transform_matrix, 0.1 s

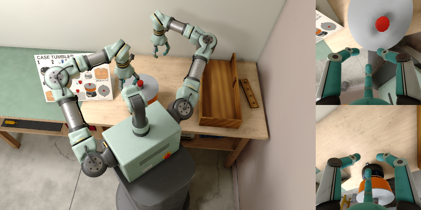R 480 -414 220, 0 0 -100, -99 12 0, 44, tips 0 -30 147, 26 15 147, -26 15 146. L 338 -112 284, 0 0 -100, -47 -88 0, 48, tips 0 32 147, 28 -17 147, -28 -16 146. Base. Camera -389 191 1238, 46 -31 -83, -58 -82 -2
right matrix: -0.119 -0.993 -0.001 0.480 -0.993 0.119 0.003 -0.414 -0.003 0.001 -1.000 0.220; gripper: 0.044; thumb: 0.000 -0.030 0.147; index: 0.026 0.015 0.147; middle: -0.026 0.015 0.146
left matrix: 0.884 -0.468 0.000 0.338 -0.468 -0.884 -0.001 -0.112 0.001 0.001 -1.000 0.284; gripper: 0.048; thumb: 0.000 0.032 0.147; index: 0.028 -0.017 0.147; middle: -0.028 -0.016 0.146
base: 0.000 0.000 0.000

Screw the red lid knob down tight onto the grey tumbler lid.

right matrix: -0.119 -0.993 -0.001 0.480 -0.993 0.119 0.001 -0.414 -0.001 0.001 -1.000 0.220; gripper: 0.045; middle: -0.027 0.015 0.146
left matrix: 0.884 -0.467 -0.003 0.331 -0.467 -0.884 0.004 -0.048 -0.004 -0.002 -1.000 0.295; index: 0.028 -0.016 0.146; middle: -0.028 -0.015 0.146
